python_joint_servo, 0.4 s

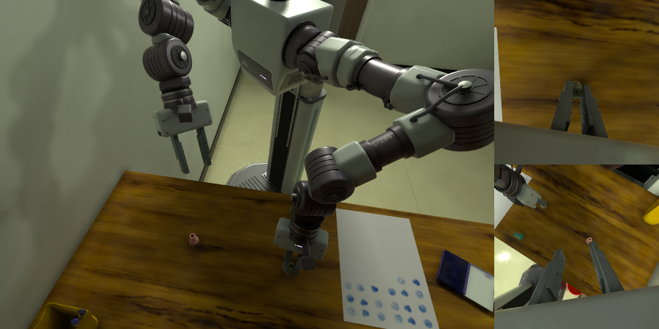R joints 125 -10 -113 86 -29 19 -67, 478 262 226, 13 54 -83, 99 -2 14, 42. L joints -23 107 -4 120 -51 -18 157, 388 514 19, 28 20 -94, 58 -82 0, 14. Torso joints 674. Camera 606 622 671, -39 -52 -76, -82 58 2
right.servo_j([2.187, -0.183, -1.978, 1.504, -0.500, 0.331, -1.162])
right.gripper.move(0.042)
left.servo_j([-0.395, 1.860, -0.070, 2.098, -0.892, -0.322, 2.743])
left.gripper.move(0.014)
torso.move(0.674)

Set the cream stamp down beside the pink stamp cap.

right.servo_j([2.188, -0.182, -1.977, 1.506, -0.500, 0.331, -1.162])
left.servo_j([-0.308, 1.895, -0.097, 2.124, -0.933, -0.277, 2.777])
left.gripper.move(0.000)
